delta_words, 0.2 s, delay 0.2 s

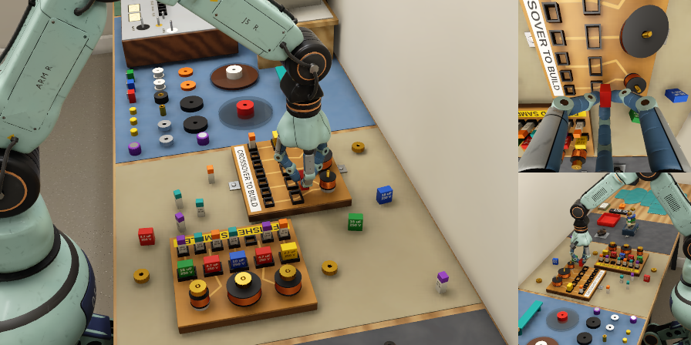R 48 737 895, 0 100 0, 94 0 -35, 12, tips 0 -13 146, 14 8 146, -10 6 145. Base. Camera 809, -3 63 78, 100 5 0

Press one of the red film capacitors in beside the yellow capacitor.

R left 25 away 86 ccw 1 close 12t500519489i477483483m521489486
